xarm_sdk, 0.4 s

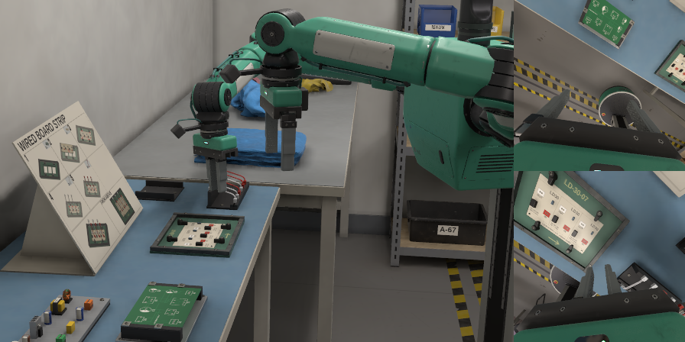R 605 -130 83, -6 6 -100, 48 -87 -8, 22. L 582 388 290, 0 0 -100, 0 -100 0, 110. Base. Camera 907 1763 653, -20 -94 -27, -98 20 1
right.set_servo_cartesian([604.9, -129.6, 83.0, -175.1, 1.4, 28.9])
right.set_gripper_position(170)
left.set_servo_cartesian([581.8, 387.8, 290.1, 179.9, 0.1, 0.0])
left.set_gripper_position(850)
base.move(0.0, 0.0, 0.0)

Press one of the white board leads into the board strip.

right.set_servo_cartesian([576.7, -175.2, 82.5, -178.0, 1.1, 0.1])
left.set_servo_cartesian([581.6, 387.4, 290.7, 180.0, 0.1, 0.0])
